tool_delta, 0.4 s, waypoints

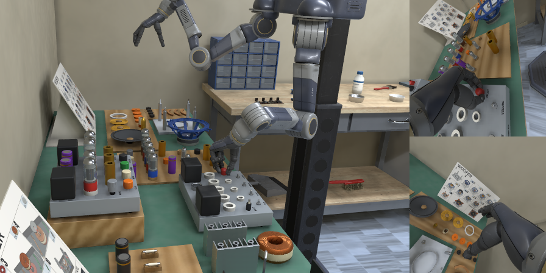R -232 220 1857, 0 100 0, -97 0 -25, 96, tips 15 -12 123, 21 106 124, 4 106 125, -13 107 122, -28 104 102. L 95 535 1232, 0 100 -1, 74 -1 -68, 13, tips 16 -33 124, 23 -60 125, 6 -61 125, -10 -43 56, -22 -42 50. Base. Camera 595, 2 33 95, 100 -6 0

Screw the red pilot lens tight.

R500501500t500500500 L499500500500500556504t500503500i500498500m500497500r500500500l501500500 B500500500
